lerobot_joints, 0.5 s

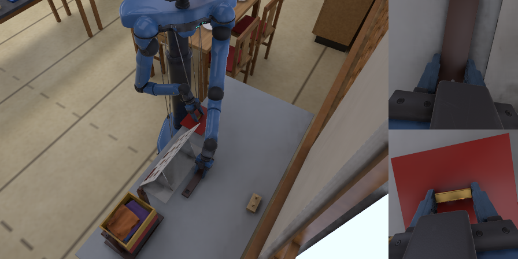R joints -51 -23 134 -6 -82 11, 297 10 75, 39 31 -87, 62 -78 0, 59. L joints -25 43 40 14 -62 -30, 666 -107 19, 24 -35 -91, -78 -63 3, 43. Torso joints 672. Base. Camera 1366 -365 1531, -55 18 -82, 31 95 0
{"right_j1.pos": -50.6, "right_j2.pos": -22.7, "right_j3.pos": 134.2, "right_j4.pos": -6.3, "right_j5.pos": -82.1, "right_j6.pos": 11.5, "right_grip.pos": 63, "left_j1.pos": -24.8, "left_j2.pos": 43.0, "left_j3.pos": 40.2, "left_j4.pos": 14.0, "left_j5.pos": -62.0, "left_j6.pos": -30.0, "left_grip.pos": 46, "t1.pos": 671.9, "forward.pos": 0.0, "left.pos": 0.0, "turn_left.pos": 0.0}

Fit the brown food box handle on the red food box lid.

{"right_j1.pos": -50.7, "right_j2.pos": -22.7, "right_j3.pos": 134.3, "right_j4.pos": -6.4, "right_j5.pos": -82.1, "right_j6.pos": 11.5, "right_grip.pos": 53, "left_j1.pos": -24.5, "left_j2.pos": 41.2, "left_j3.pos": 45.7, "left_j4.pos": 13.6, "left_j5.pos": -65.7, "left_j6.pos": -29.3, "left_grip.pos": 36, "t1.pos": 672.0, "forward.pos": 0.0, "left.pos": 0.0, "turn_left.pos": 0.0}
